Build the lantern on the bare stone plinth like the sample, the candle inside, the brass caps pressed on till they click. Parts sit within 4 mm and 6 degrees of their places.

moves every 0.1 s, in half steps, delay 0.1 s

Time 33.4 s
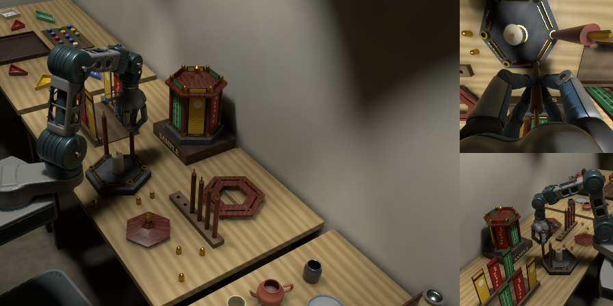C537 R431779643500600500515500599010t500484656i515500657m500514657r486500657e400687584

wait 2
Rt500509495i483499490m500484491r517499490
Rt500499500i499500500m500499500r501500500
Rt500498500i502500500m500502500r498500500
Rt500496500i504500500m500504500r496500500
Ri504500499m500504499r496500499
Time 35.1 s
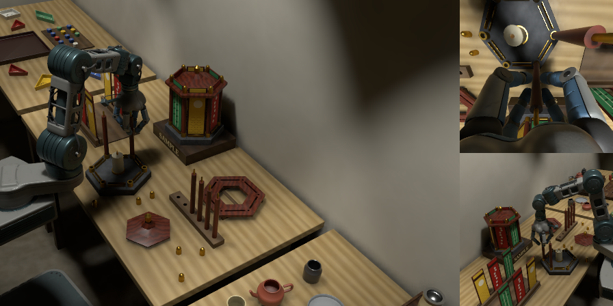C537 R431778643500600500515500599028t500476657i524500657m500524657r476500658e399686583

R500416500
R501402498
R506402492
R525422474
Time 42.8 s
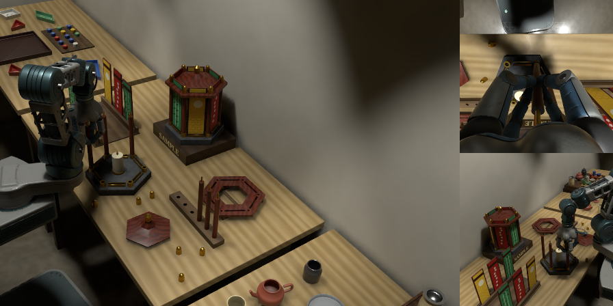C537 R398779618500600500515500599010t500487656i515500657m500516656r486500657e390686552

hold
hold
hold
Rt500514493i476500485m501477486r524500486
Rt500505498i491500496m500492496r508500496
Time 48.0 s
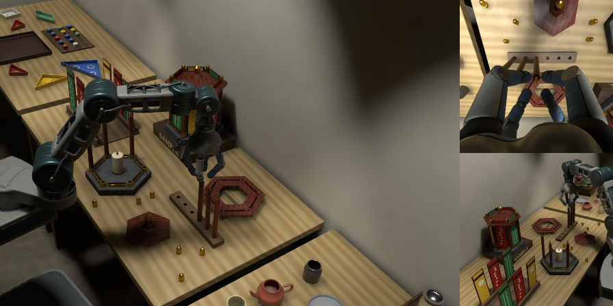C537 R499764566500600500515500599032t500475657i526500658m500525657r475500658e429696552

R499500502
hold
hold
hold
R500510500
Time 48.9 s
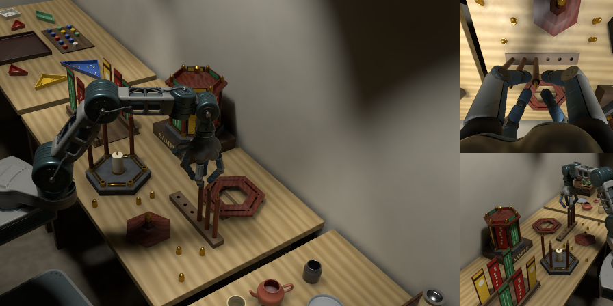C537 R499773566500600500515501599032t500475657i526500658m500525657r475500658e430697551

R500574498t500504500i495500500m500495500r505500500
R500556502
R500534502t500504500i495500500r505500500
R500514498t500504500i495500500m500495500r506500500
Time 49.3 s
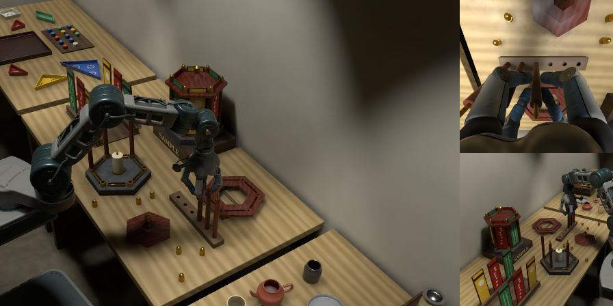C537 R500785566500600500515500599024t500478657i521500658m500521657r479500658e432700551

Rt500504500i495500500m500495500r506500500
R500500500t500504500i495500500m500495500r506500500
Rt500504500i495500500m500495500r506500500
Rt500504500i499500499m500498500r501500499
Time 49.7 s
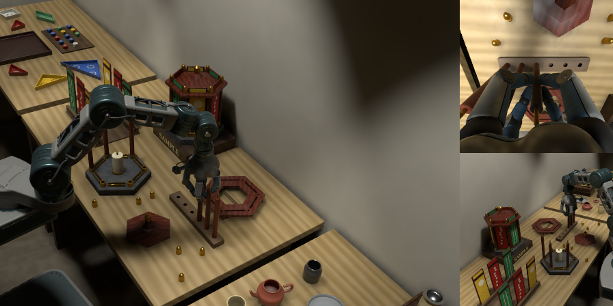C537 R499786566500600500515500599015t500483657i517500658m500517658r484500659e432700551

Rt500502499i493500497m500494498r507500497
Rt500510494i481500489m500482490r519500489
R500494500t500517489i470500481m500471481r530500480
R500480500t500519488i467500478m500469478r533500477
R497464503r532500478
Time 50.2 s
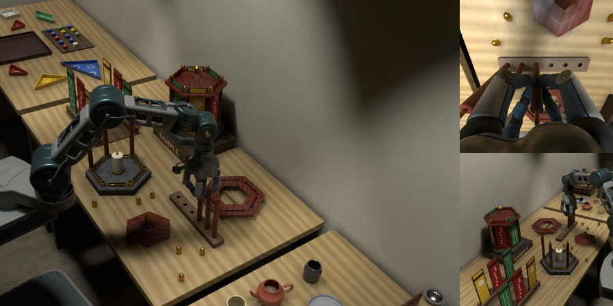C537 R500785566500600500515500599011t500485656i516500657m500515657r486500657e432699551

R490452511m500470479
R473452527
R452460550
R437474566
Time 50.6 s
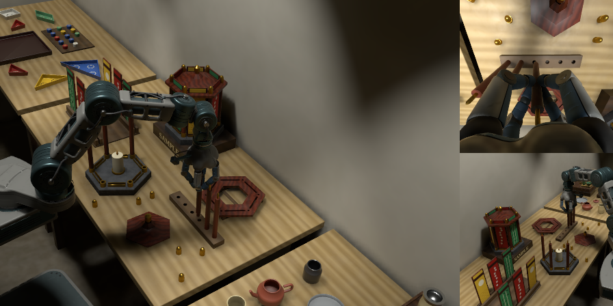C537 R496776570500600500515500599010t500485656i516500657m500514657r486500657e426695552

R430486572
R429494572
R429496574
R429496574
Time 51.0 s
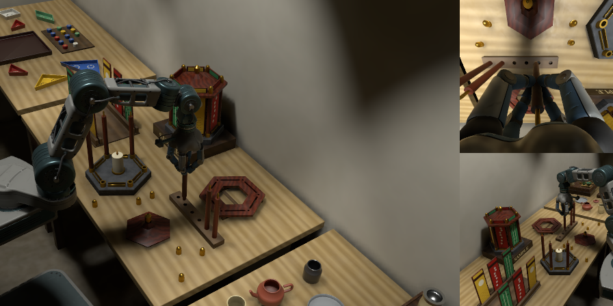C537 R481773585501600500515500599010t500485656i516500657m500514657r486500657e416690557

R429496574
R429496572
R429496572
R429496572
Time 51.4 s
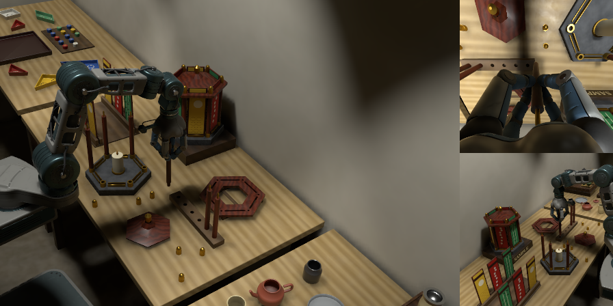C537 R466772601501600500515500599010t500485656i516500657m500514657r486500657e409687561

R429496574e479498517
R432496571
R435496566
R447496555
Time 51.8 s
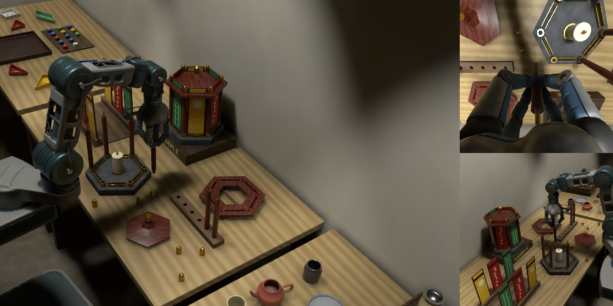C537 R452771616501600500515500599010t500485656i516500657m500514657r486500657e404687566

R464498539
R480498521
hold
hold
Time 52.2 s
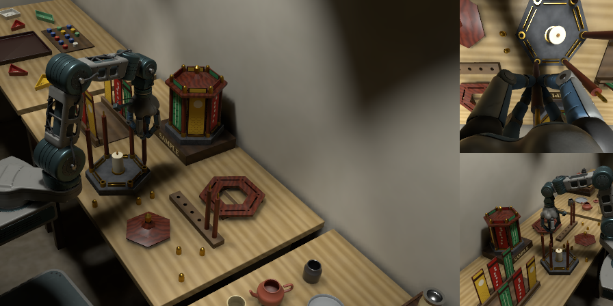C537 R445771624500600500515500599010t500485656i516500657m500514657r486500657e403686568

hold
hold
R500500500
R500506500
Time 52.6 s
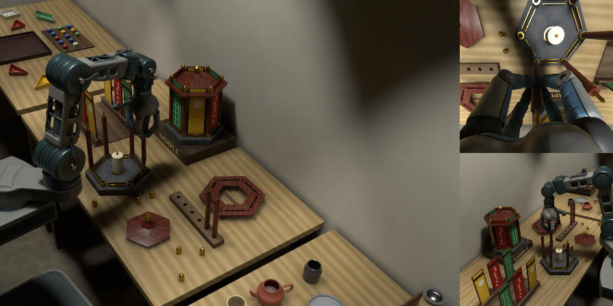C537 R445771624500600500515500599010t500485656i516500657m500514657r486500657e403686568

R501516504
R501524504
R499530502
R500530498t500517490r531500479
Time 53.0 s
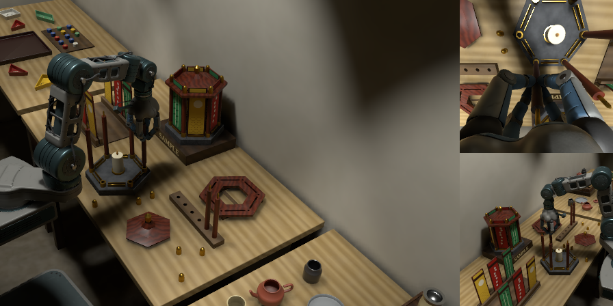C537 R445776624500600500515500599010t500485656i516500657m500514657r486500657e404687570

R501526496
R501518496
R499508496
hold
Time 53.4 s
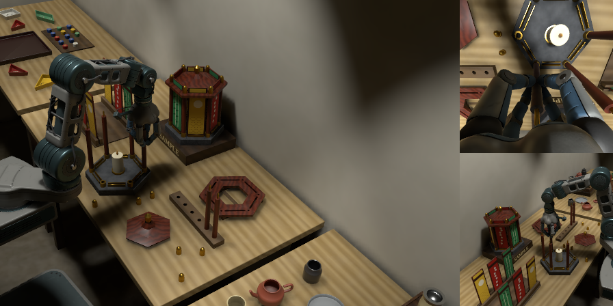C537 R445780624500600500515500599010t500485656i516500657m500514657r486500657e405687570

hold
R500500500
Rt500513493i475500485m501476485r524500485
Rt500505498i491500496m500491496r509500496
Rt500499500i501500500m500501500r499500500
Rt500497500i503500500m500503500r497500500
R500500500t500496499i504500499m500504499r496500499
hold
Ri503500500m500504500r496500500
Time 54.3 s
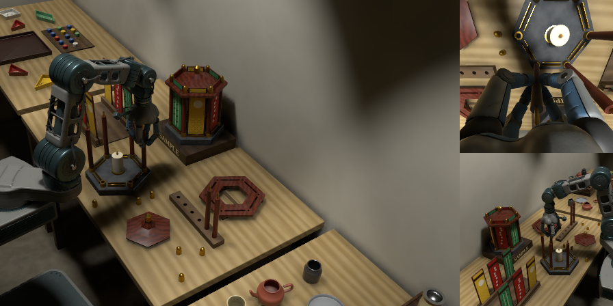C537 R445779623500600500515500599018t500481656i519500657m500518657r482500657e405687570

Rt500499501r496500500
Rt500498502m500503501
Ri501500500r498500500
Ri501500500
Rt500499500
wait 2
R500486500t500497500i503500500m500503500r497500500
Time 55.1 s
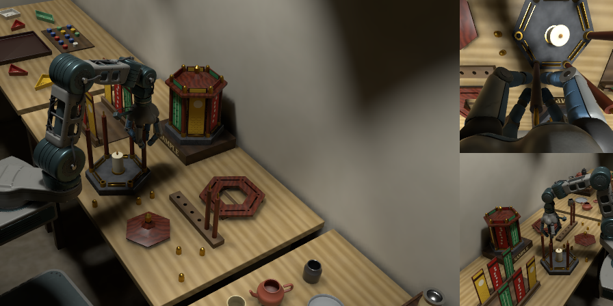C537 R445779623500600500515500599026t500477657i522500657m500522658r478500657e405687570

R500466500
R500438500i503500500m500503500
R500416500
R500408500
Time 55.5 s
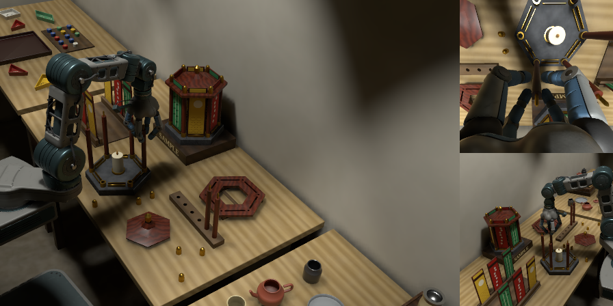C537 R445767623500600500515500599032t500475657i525500657m500525658r475500657e402686567

R505416497
R522438479
R541462457
R559484437
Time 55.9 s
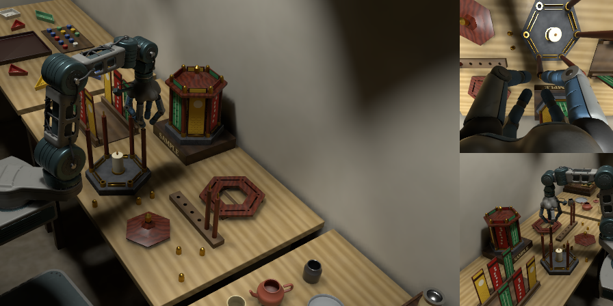C537 R449754619500600500514500599032t500475657i525500657m500526658r475500657e402685565

R571500426
R574510421
R574514421
R572516422
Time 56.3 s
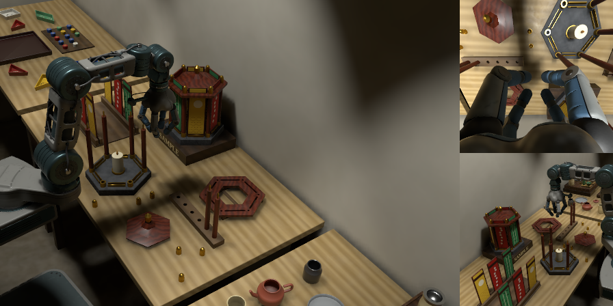C537 R464755602500600500515500599032t500475657i525500657m500526658r475500657e406686560

R573516424e537510475
R574516423e540514476
R574514421
R574514423
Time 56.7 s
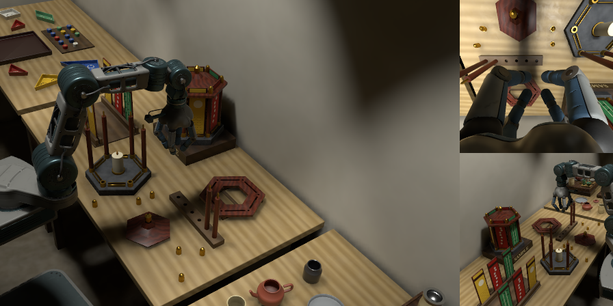C537 R480758586499600500514500599032t500475657i525500657m500526658r475500657e415689555

R573514424
R572516422
R573516424
R571514426
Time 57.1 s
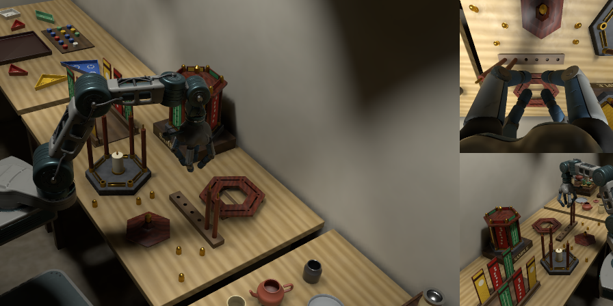C537 R495761569499600500514500599032t500475657i525500657m500526658r475500657e425694552

R566512431
R548510450
R530506470
R514502489
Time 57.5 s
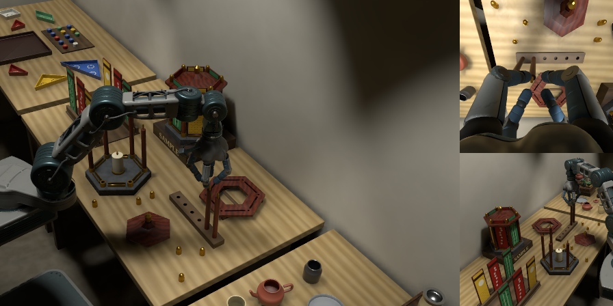C537 R506764557500600500514500599032t500475657i525500657m500526658r475500657e434700549

hold
R500500500
hold
hold
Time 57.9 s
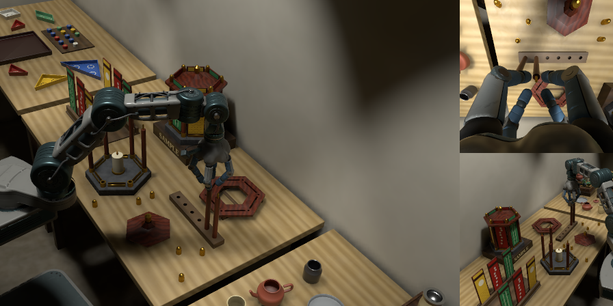C537 R506764557500600500514500599032t500475657i525500657m500526658r475500657e434700549

R500512500
R500526500
R500548500
R500566500
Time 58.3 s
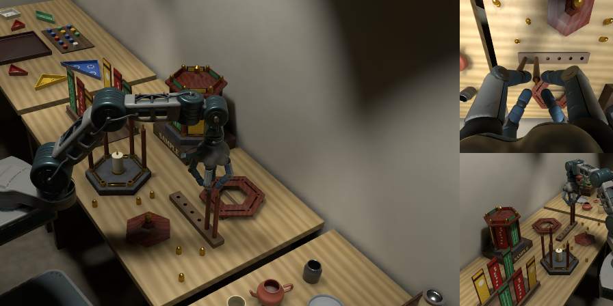C537 R506769557500600500515500599032t500475657i525500657m500526658r475500657e435701548

R500576500
R500572500t500505500i495500500m500495500r504500500
R498556500
R498534500t500505500i495500500m500495500r504500500e504510491
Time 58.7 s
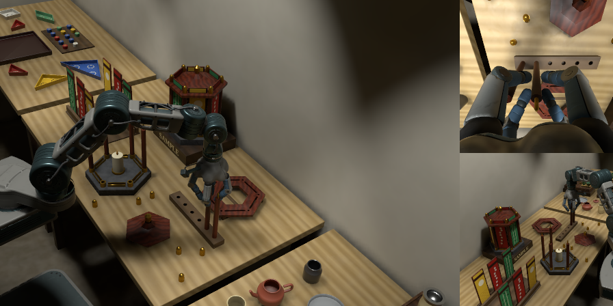C537 R506784557500600500515500599025t500478657i522500657m500523658r477500657e436703548

R500514500t500505500i495500500m500495500r504500500e502506491
R500504498t500505500i495500500m500495500r504500500e501502496
Rt500505500i495500500m500495500r504500500
Rt500505500i495500500m500494500r505500500
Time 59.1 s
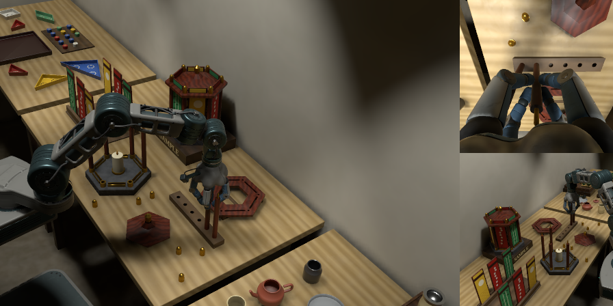C537 R506786557500600500515500599015t500484658i517500658m500518658r482500657e437703547

Rt500499500i495500500m500499500r505500500
R500500500t500502499i498500499m500497498r501500499
Rt500510495i486500492m500485492r512500493
R500494500t500518490i475500484m500473484r524500485
R500480500t500522486i469500478m500467477r531500479
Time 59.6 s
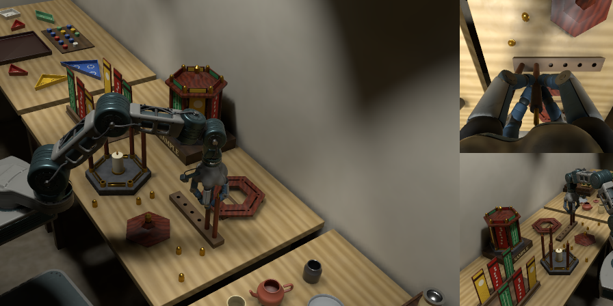C537 R506786557500600500515500599012t500485657i515500657m500516658r484500657e437703547

R495464503t500521487i470500479m500468478
R487450507m500468478
R464450514t500520488
R435462528
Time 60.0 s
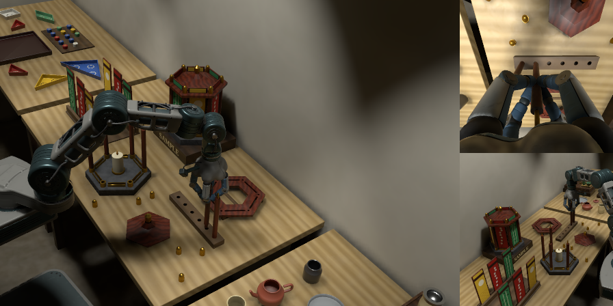C537 R504777558500600500515500599010t500486657i514500657m500516657r485500657e432699547

R414476536
R407488540
R405494541
R403496541
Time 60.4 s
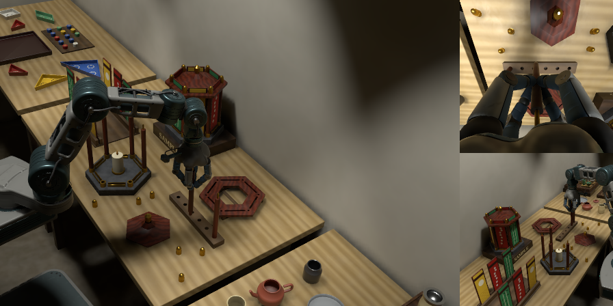C537 R486773566501600500515500599010t500486657i514500657m500516657r485500657e416690547

R403496543
R405498543
R405498543
R403496543
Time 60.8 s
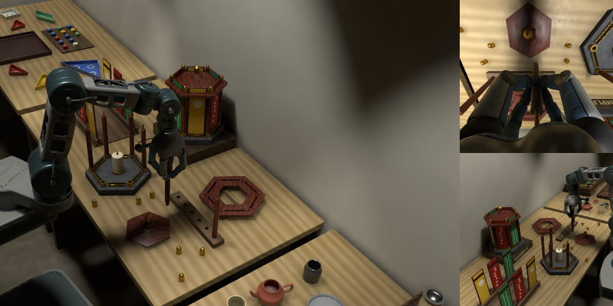C537 R466773575501600500515500599010t500486657i514500657m500516657r485500657e402685546

R403496541
R403496541
R405498543
R405498543
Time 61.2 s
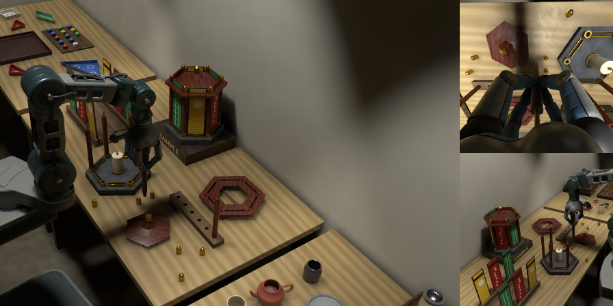C537 R446772583501600500515500599010t500486657i514500657m500516657r485500657e390684542

R403496543e475504471
R403496543
R407496540
R413496541
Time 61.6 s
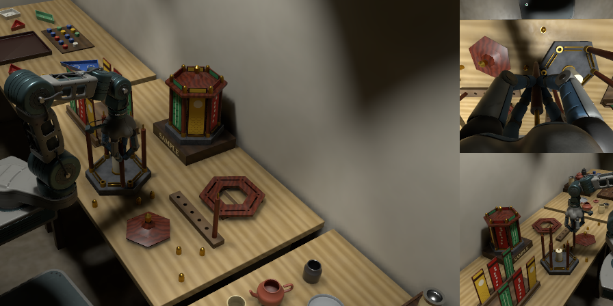C537 R426771592501600500515500599010t500486657i514500657m500516657r485500657e385685536

R428498533
R448498522
R470498513
hold
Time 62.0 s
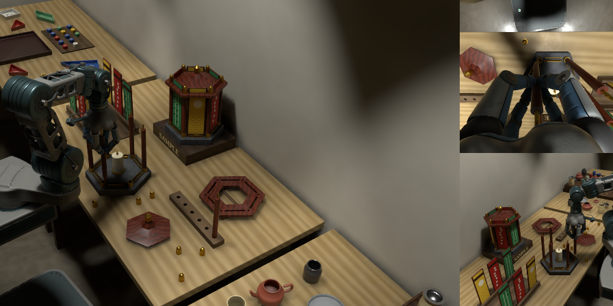C537 R412771598501600500515500599010t500486657i514500657m500516657r485500657e386687534

hold
hold
R499510502
R499520504
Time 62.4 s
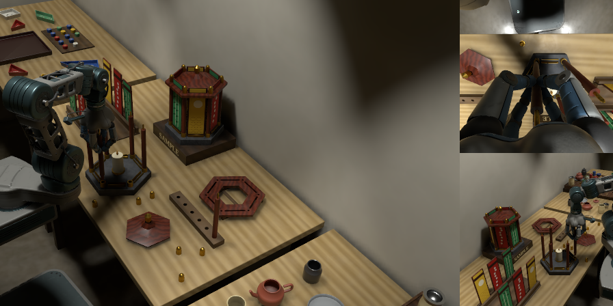C537 R412771599500600500515500599010t500486657i514500657m500516657r485500657e386687535

R499530504
R500532500e511492510
R499528496e512492506
R499522494
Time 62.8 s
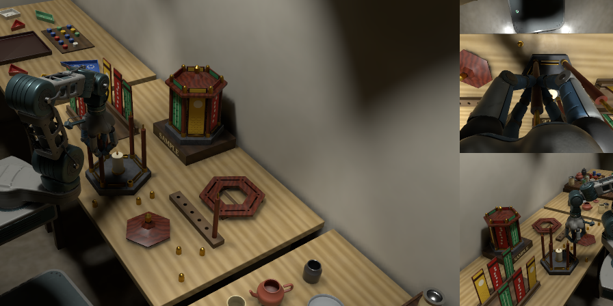C537 R412777599500600499515501599010t500486657i514500657m500516657r485500657e388685537

R497512497
hold
hold
hold
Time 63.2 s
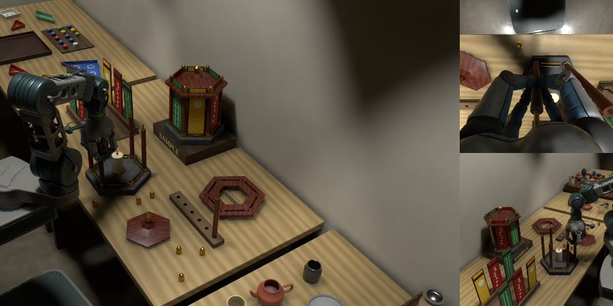C537 R411779599500600500515500599010t500486657i514500657m500516657r485500657e388685537

hold
Rt500510495i484500491m500482490r516500491
Rt500499500i501500500m500499500r499500500
Rt500498500i502500500m500502500r498500500
Rt500496500i504500500m500504500r496500500
Rt500494500i506500500m500506500r494500500
Rt500494500i506500500m500506499r494500500
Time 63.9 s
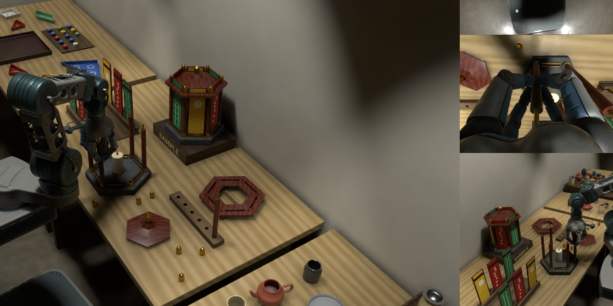C537 R411779599500600500515500599017t500482657i518500657m500519658r481500657e388685537

Ri504500500m500503499r497500500
hold
hold
hold
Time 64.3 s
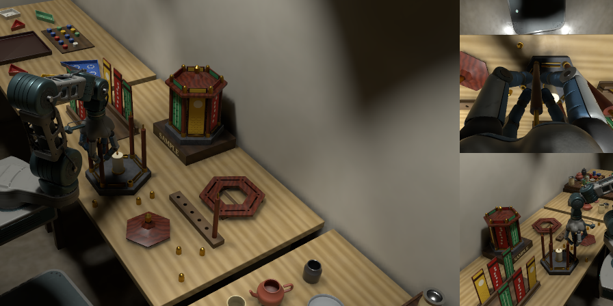C537 R411779599500600500515500599026t500477657i522500657m500523657r477500657e388685537

hold
hold
R500484500t500497500i503500500m500503500r498500500
R500464500
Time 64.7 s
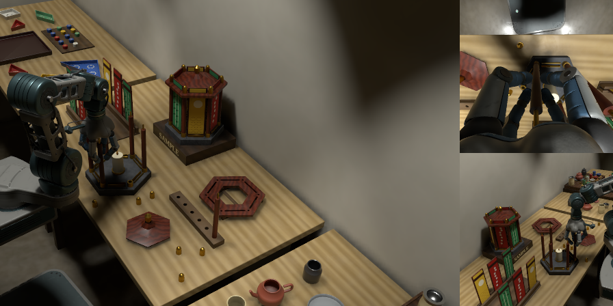C537 R411779599500600500515500599026t500477657i522500657m500523657r477500657e388685536

R500436500
R500416500
R502408500
R508414498
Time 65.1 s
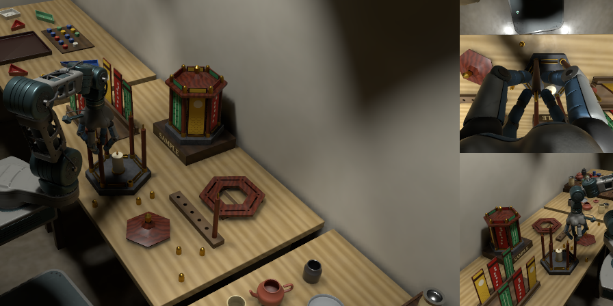C537 R411765599500600500515500599032t500474657i525500657m500525657r475500657e386687531

R534434486
R561456471
R585476458
R596492453
